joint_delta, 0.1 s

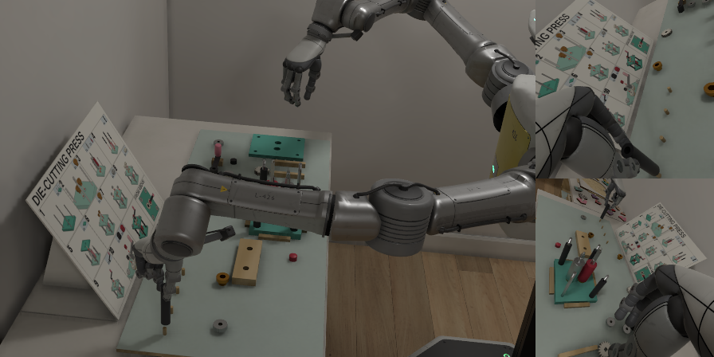R joints 93 81 -73 121 102 -54 13, 595 -205 233, 1 0 -100, 64 77 0, 29, tips 15 28 135, 25 73 136, 7 74 135, -11 44 71. L joints 84 56 -75 42 124 -69 -52, 803 431 117, -1 0 -100, -64 77 0, 4, tips 16 -36 134, 17 -63 135, 7 -48 70, -11 -45 61. Torso joints 589. Base. Camera 561 1412 958, 6 -86 -51, -99 -10 5

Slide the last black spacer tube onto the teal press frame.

R500501500501500500501501t499500500m500499500r500500500 L505527489568498523539496t500492498i501507498m500500500r500500500 B500500500
